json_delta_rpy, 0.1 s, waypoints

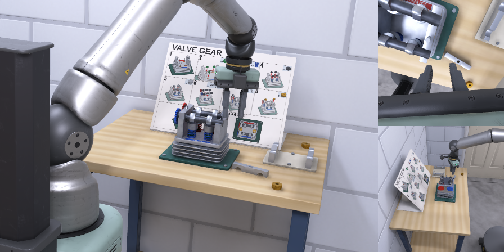R 600 -207 152, 0 0 -100, 40 -92 0, 31. Camera -808 -461 545, 92 24 -29, 28 -96 8

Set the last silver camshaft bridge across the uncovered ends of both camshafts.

{"arm": {"position": {"x": -17.7, "y": -46.8, "z": -50.0}, "rotation": {"roll": 0.0, "pitch": 0.0, "yaw": 38.9}}}
